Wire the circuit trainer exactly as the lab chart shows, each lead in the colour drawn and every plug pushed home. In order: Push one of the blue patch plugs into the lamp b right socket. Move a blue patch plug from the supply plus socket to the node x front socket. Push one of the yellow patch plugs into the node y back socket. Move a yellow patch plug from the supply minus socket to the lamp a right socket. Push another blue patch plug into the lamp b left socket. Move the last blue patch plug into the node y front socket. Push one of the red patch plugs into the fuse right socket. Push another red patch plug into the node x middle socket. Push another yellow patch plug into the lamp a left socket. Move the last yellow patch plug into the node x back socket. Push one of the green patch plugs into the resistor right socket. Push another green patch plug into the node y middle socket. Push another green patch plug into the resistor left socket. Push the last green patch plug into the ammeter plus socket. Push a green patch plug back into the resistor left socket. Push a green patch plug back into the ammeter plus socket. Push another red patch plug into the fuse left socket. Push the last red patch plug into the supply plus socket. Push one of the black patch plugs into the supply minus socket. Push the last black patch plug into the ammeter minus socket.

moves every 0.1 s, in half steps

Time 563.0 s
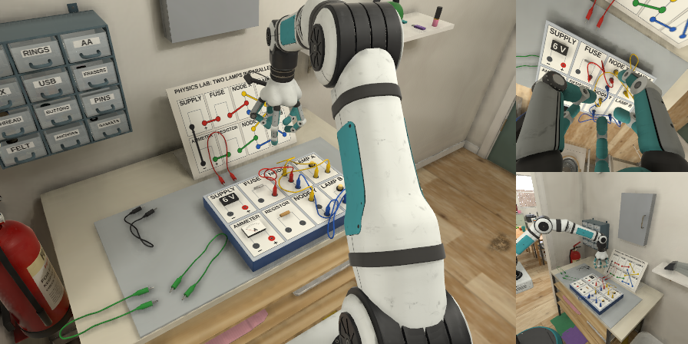C539 R515643469499600503600501509036t500474632i550484654m516521633r485521633l455485653e533549373

R446496409494486502500i493502498l506502498
R439496399495482504500i494502498l506502498
R438498395493478504500i495502498l506502497
R435498393493474506500i494502498l505502497
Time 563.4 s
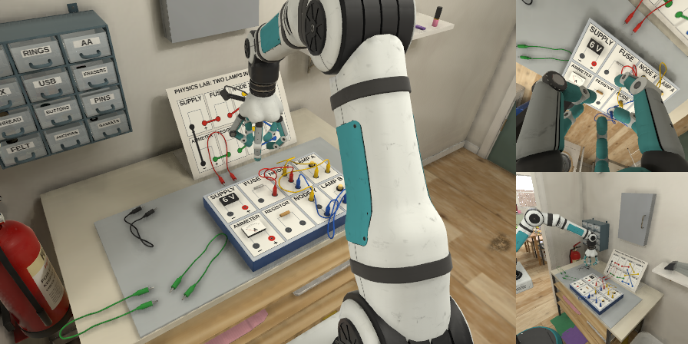C539 R503642450497600499598503521036t500474632i543486652m516521633r485521633l461487650e529538361

R435498393491472507500i494502497l505501497
R437498393491472507500i495502497l504501497
R438498395491472507500i495502497l503501498
R438498395492470508500i496501497
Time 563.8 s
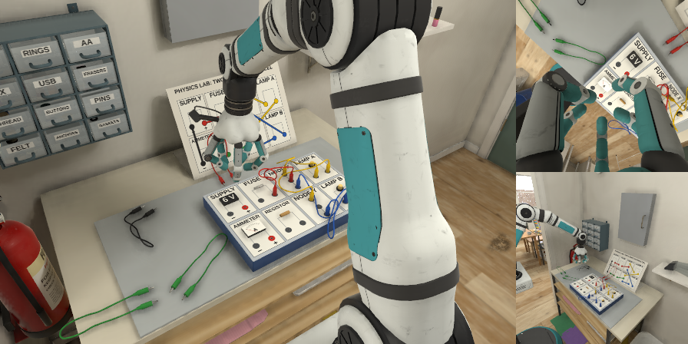C539 R489642427494600493591508541036t500474632i536488648m516521633r485521633l467489647e527531349

R436500395490470509500i497501498
R438508395491470511500
R439520399492470510500
R446546409492472510500
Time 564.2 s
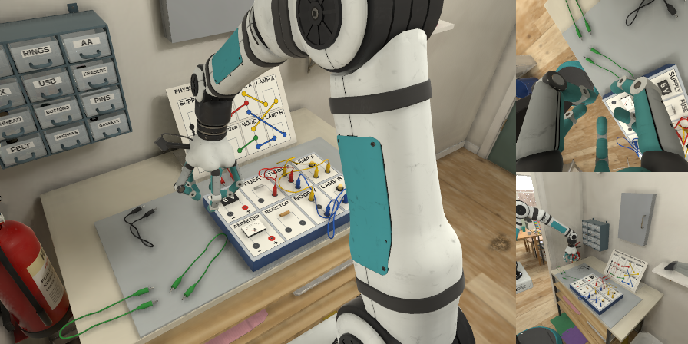C539 R474646402489598486577518561036t500474632i533489647m516521633r485521633l467489646e525527340

R454572424492472510500
R468596445494474510500
R479610462495476512500
R486618473494478510500
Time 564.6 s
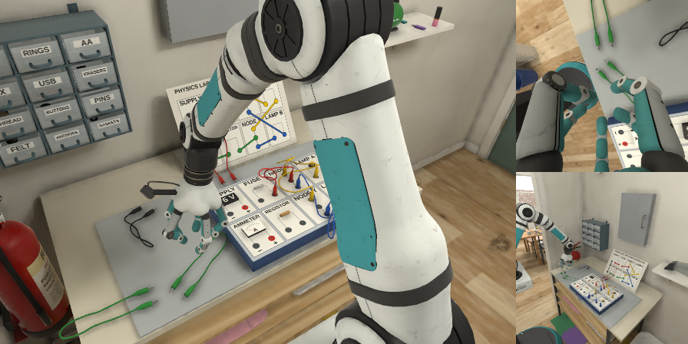C539 R467667391486597479563525574036t500474632i533489647m516521633r485521633l467489646e517532345

R490616478496482509500
R493604481498486509500
R493590483500490506500
R494574485501494504500
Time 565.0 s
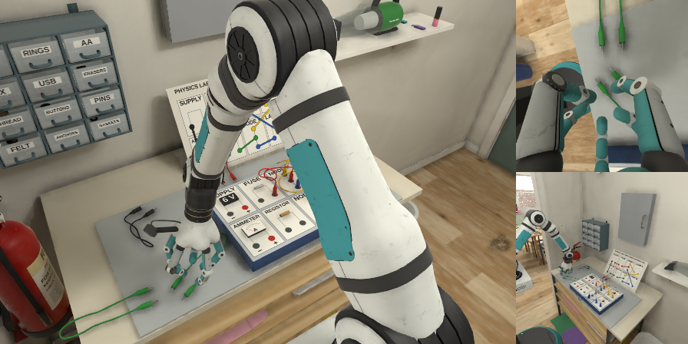C539 R464689387484596476554529579036t500474632i533489647m516521633r485521633l467489646e508543356

R497556488
R500530494
hold
R502498499
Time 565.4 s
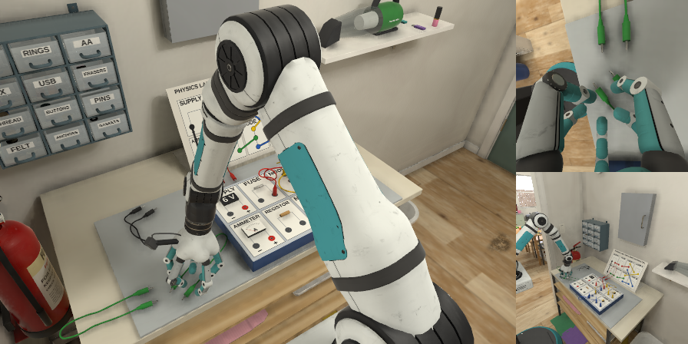C539 R464695386484596476554529579036t500474632i533489647m516521633r485521633l467489646e505547359

hold
hold
hold
R504498501
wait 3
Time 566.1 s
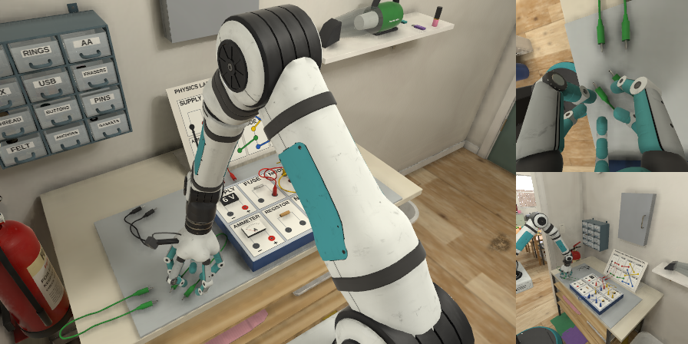C539 R464695386483596476554529579036t500474632i533489647m516521633r485521633l467489646e505547359

R498504501500492500500
R496508499500486500500
R498506499500488500500
hold
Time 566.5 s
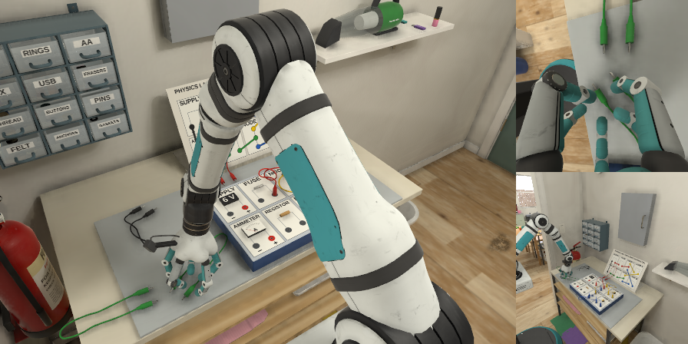C539 R463696386485596475548529583036t500474632i533489647m516521633r485521633l467489646e504549360

hold
Ri498500500l502500500
hold
Ri496501499l504501499
hold
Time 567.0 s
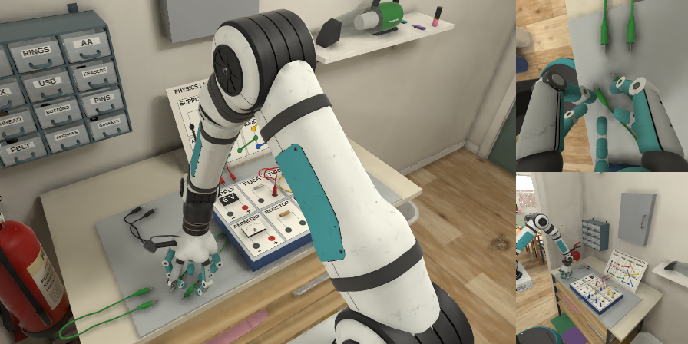C539 R463696386485596475548529583036t500474632i531490646m516521633r485521633l470490646e504549360

Ri496502499l504502499
Ri496502499l504502499
Ri496501499l504501499
Ri496501499l504501499
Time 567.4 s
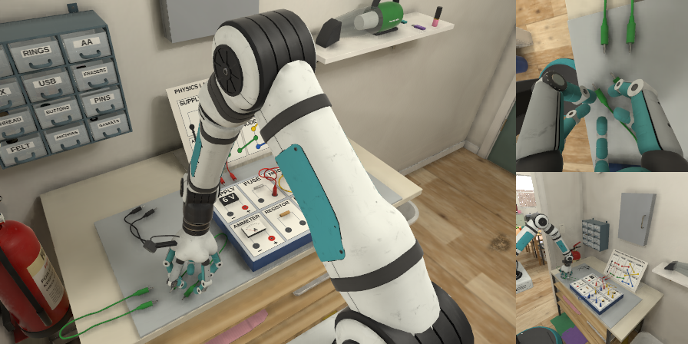C539 R463696386485596475548529583036t500474632i527491645m516521633r485521633l474491645e504549360

Ri496501498l504501498
Ri496501498l504501498
Ri496501498l504501498
Ri496501498l504501498
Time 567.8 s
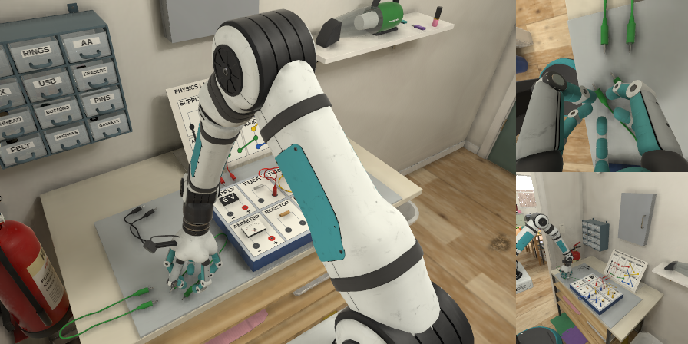C539 R463696386485596475548529583036t500474632i523492643m516521633r485521633l478492643e504549360

R502500499
R502508499i497501499l502501499
R502516499l502501499
R502520499i498501499
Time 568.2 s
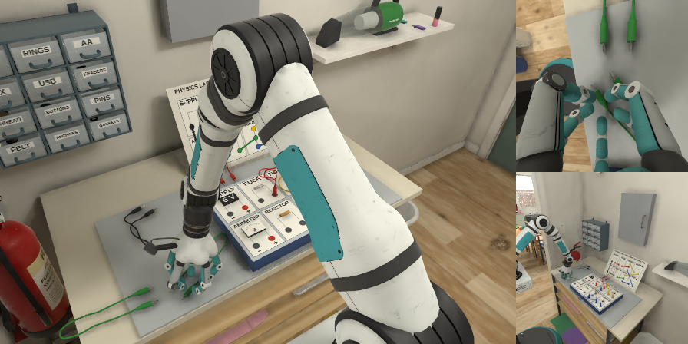C539 R463699386486596475548529583036t500474632i519493642m516521633r485521633l481494642e503550361

R502520499i498501499l502501500
R504514499i498501499l502501500
R504508499
R502502499i498501500l502501499
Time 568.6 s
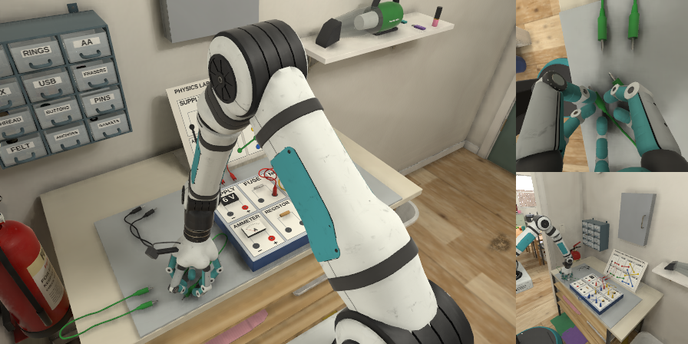C539 R463702386486596475548529583036t500474632i517494641m516521633r485521633l483494641e502552363

R502500499l503501499
R502500499i498501499
Ri498501499
R502500499i497501499l502501499
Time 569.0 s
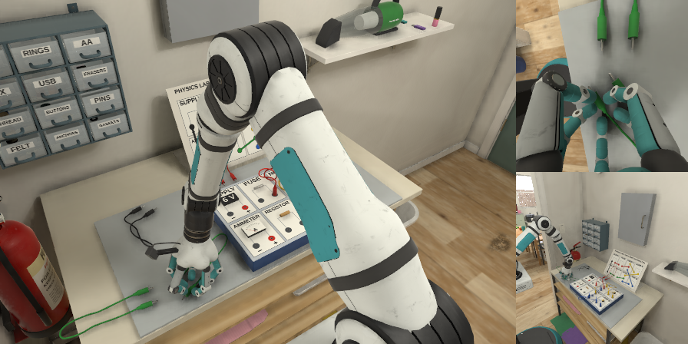C539 R463702386485596475548529583036t500474632i515495640m516521633r485521633l485495640e502553363

R502500499l502501499
Rl502501499
R502500499i498501499l502501499
Ri497501499l502500499
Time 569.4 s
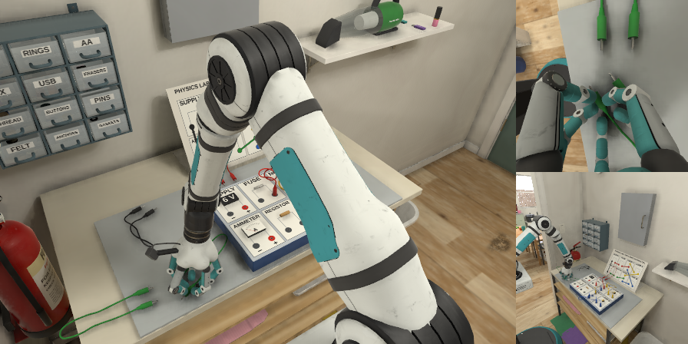C539 R463703386485596475548529583036t500474632i513496640m516521633r485521633l487496640e501553363

Rl502500499
Ri497500499l502500499
Ri497500498
hold
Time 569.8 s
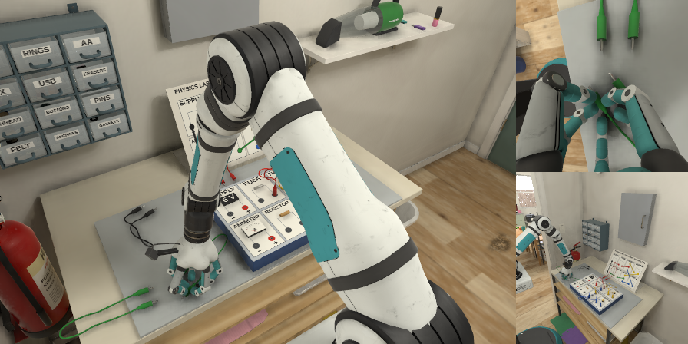C539 R463703386485596475548529583036t500474632i512496639m516521633r485521633l487496639e501553363

hold
R504502499
R504504499l503500499
R502504499i499501499
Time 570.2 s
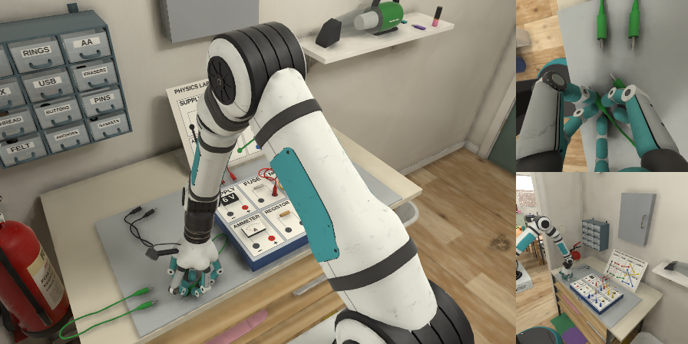C539 R463703386485596475548529583036t500474632i511496639m516521633r485521633l488496639e501553363

R502504499l502501499
hold
hold
R502504499
Ri490503497l510504497
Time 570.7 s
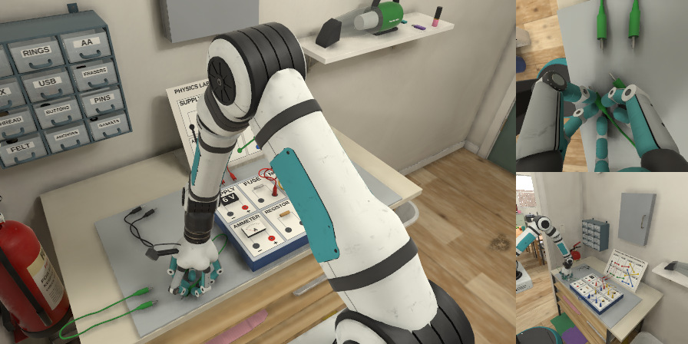C539 R463703386486596475548529583036t500474632i512496639m516521632r485521632l488496639e501553363

Ri489504495l511504495
hold
Rl510503495
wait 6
R502498499
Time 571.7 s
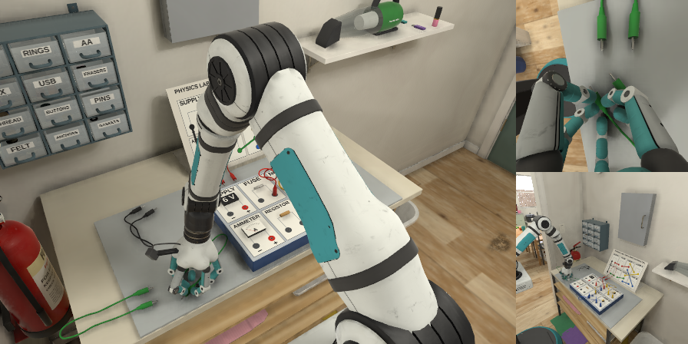C539 R463703386485596475548529583036t500474632i511497640m515521632r485521633l489497640e501553363

R502488499
R502472499
R504456499
R504450499i490501494
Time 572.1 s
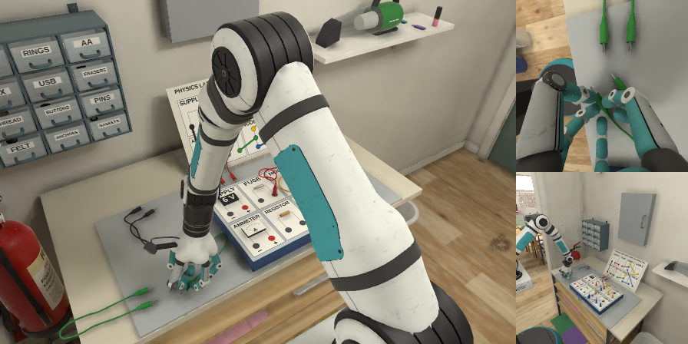C539 R463698386485596475548529583036t500474632i511499640m515521632r485521633l489498640e503550361

R502454499l510500495
R502470499
hold
Rl510500494
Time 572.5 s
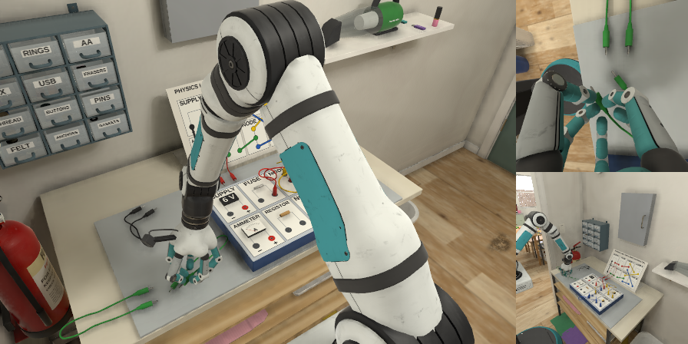C539 R463691386485596475548529583036t500474632i511499640m515521632r485521633l489498641e505546358

hold
Rm495494502r505494502
Rm500501504r499501504
Rm501502504r498502504
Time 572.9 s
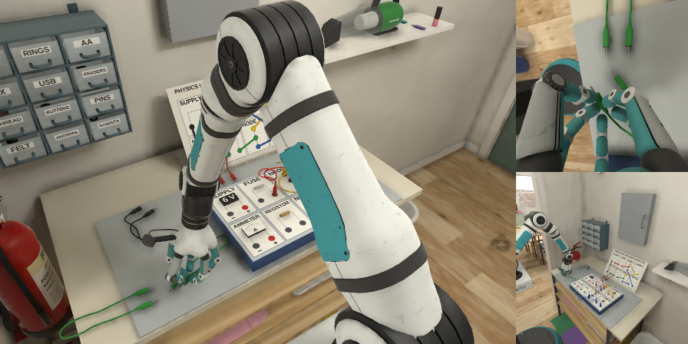C539 R463692386485596475548529583033t500474632i511499640m514519635r486519636l489498641e505546358

Rm504506505r496506505
Rm504505505r497505505
Rm503504504r497504504
Rm503504504r497504504
hold
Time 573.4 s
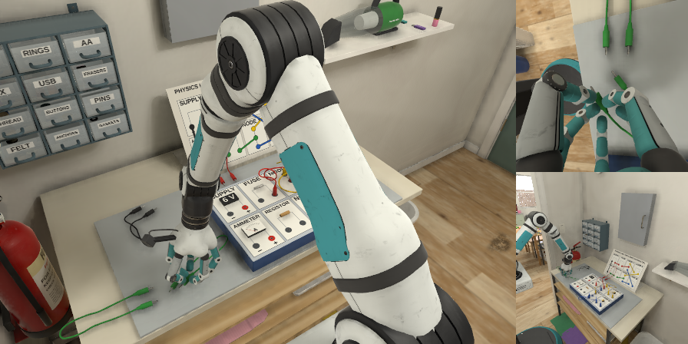C539 R463692386485596475548529583045t500474632i511499640m519526642r481526642l489498641e505546358

hold
hold
Rm503504504r497504504
hold
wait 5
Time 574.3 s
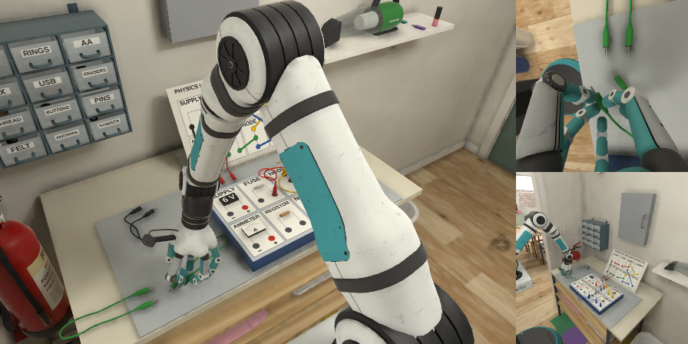C539 R463692386485596475548529583053t500474632i511499640m523531647r477531647l489498641e505546358

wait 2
Rm495494502r505494502
hold
Rm495494502r505494502
Rm495493501r505493501
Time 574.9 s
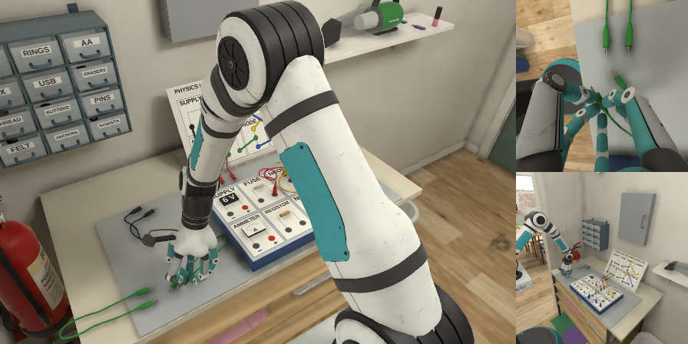C539 R463692386485596475548529583044t500474632i511499640m518526649r482526649l489498641e505546358

Rm496493501r504493501
Rm496493501r504493501
Rm495493500r505493500
hold
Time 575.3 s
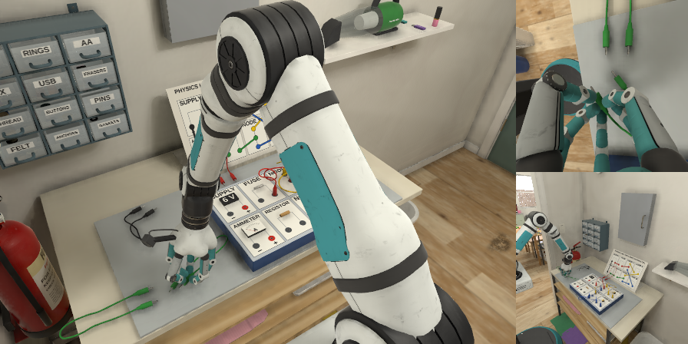C539 R463692386485596475548529583033t500474632i511499640m514519650r486519651l489498641e505546358

hold
Rm494491498r507491497
Rm494491497r507491497
Rm494492497r506491497
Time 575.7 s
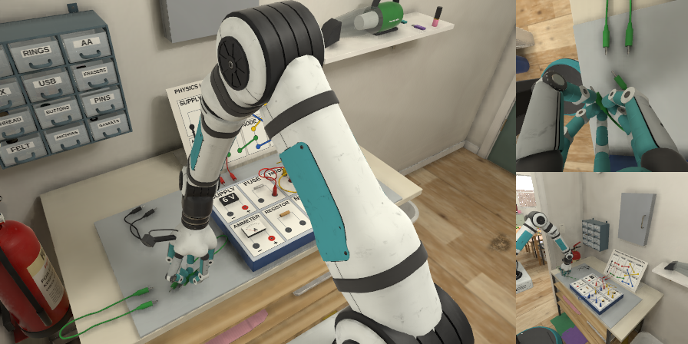C539 R463692386485596475548529583020t500474632i511498640m508511649r492511649l489498641e505546358

Rm495494497r505493497
Rm493491495r507490495
Ri490503493m491490494r509489493l510502494
hold
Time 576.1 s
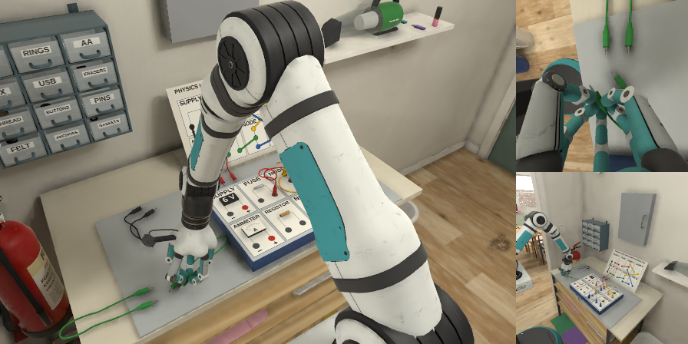C539 R463692386485596475548529583016t500474632i511496640m507509648r493508648l489496641e505546358

hold
Rm496497497r504497497
Rm494495495r506496495
Rr507496495
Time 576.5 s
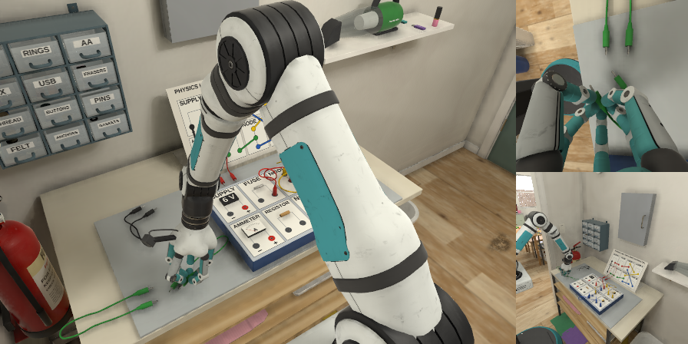C539 R463692386485596475548529583017t500474632i511497640m507509648r493509648l489496641e505546358

Rm492493493r509494493
Rm490490492r511491492
Rt500499507i506498499m488488491r512489491l494498499
Rt500509505i508498500m489489491r512490492l492498500
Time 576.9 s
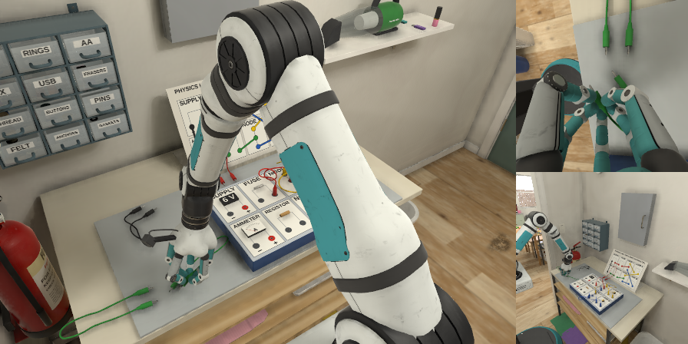C539 R463692386485596475548529583012t500473636i513495640m505506646r496506646l487495640e505546358

Rt500510505i508498500m489490492r511491493l492498500
Rt500510504i510498501m495498498r504499499l491498500
Rt500510503i505499502m498502501r501502501l496499501
Rt500510503i502499502m498503501r500503501l499500501
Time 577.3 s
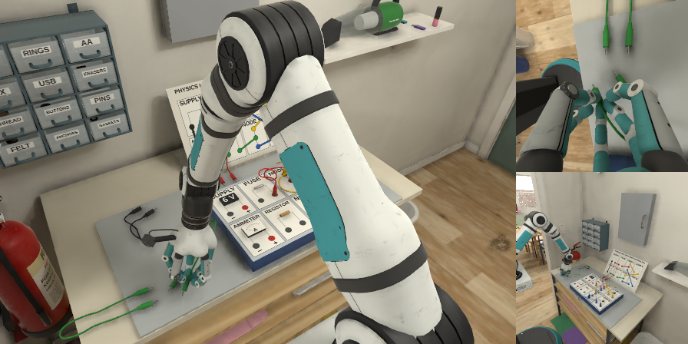C539 R463692386485596475548529583006t500484643i522493641m506505647r494506647l479493641e505546358

Rt500510502m498502500
Rt500508502m498501499
Rt500499504m497499498r503497497
Rt500491505m497496497r505493496
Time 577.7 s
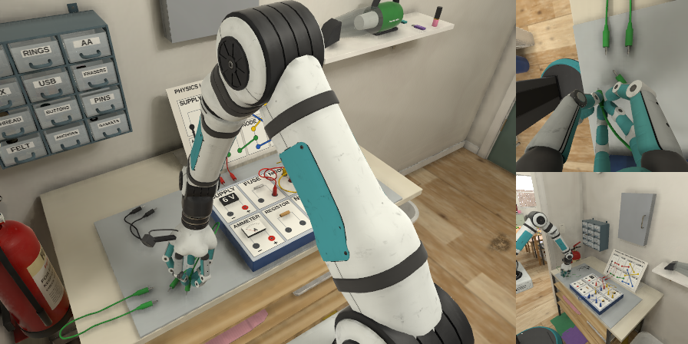C539 R463692386485596475548529583007t500486648i521493642m505509647r494509647l480493641e505546358

Rt500483503m496494496r506491495
Rt500489498m498496498r503495497
Rt500495497i498501502m499500500r501500500l501500502
Rt500503498i496502502r501502501l503501502
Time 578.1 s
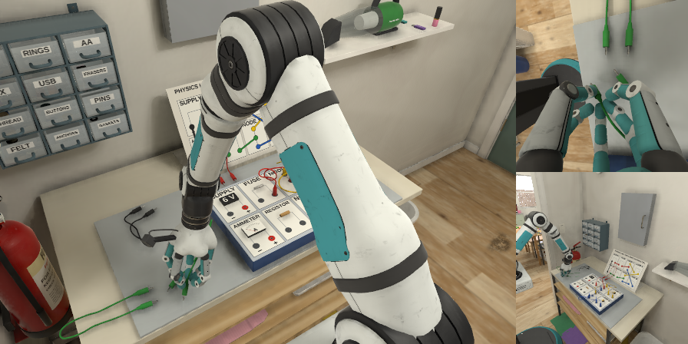C539 R463692386485596475548529583012t500474647i521493643m506505646r494505646l480493642e505546358

Rt500505499i494502501m498502501r501502501l505502501
Ri496501502m498501500l503501502
Rt500503499i499500502l501500502
Rt500512500i492502500m497498498r503499498l508503500
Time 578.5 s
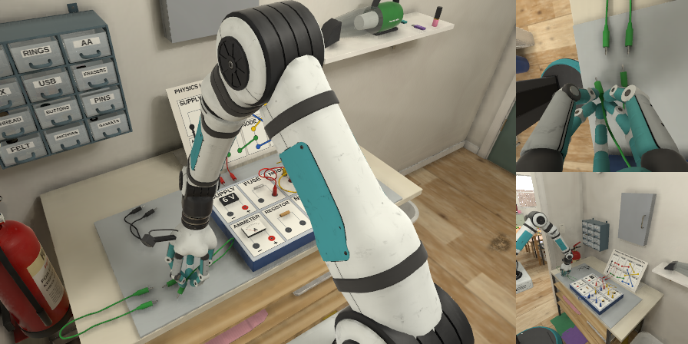C539 R463692386485596475548529583010t500479647i517494646m507506647r493506647l483494645e505546358

Rt500512500i492503500l508503500
Rt500513499
Rt500509497i492503499l508503499
Rt500512495i492502499l507502499
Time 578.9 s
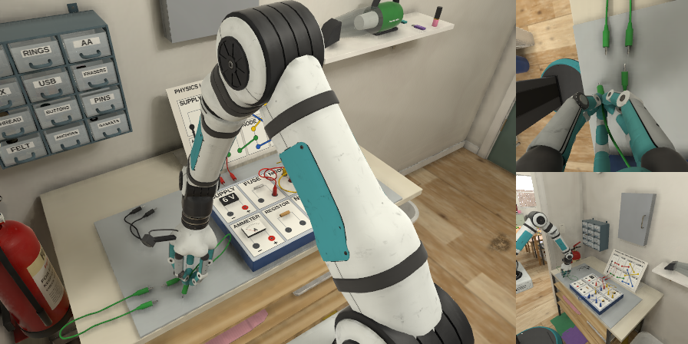C539 R463692386485596475548529583003t500491647i510497646m507507647r494508647l489497646e505546358

Rt500506497i492502499
Rt500503498
Ri496501498
Rt500502499i497501498
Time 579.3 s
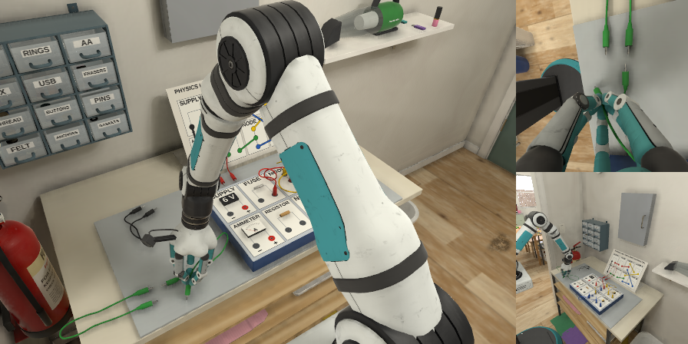C539 R463692386485596475548529583005t500491647i509497648m506509648r495509648l489497647e505546358

Rl505501498
hold
Rt500504498i496501497
hold
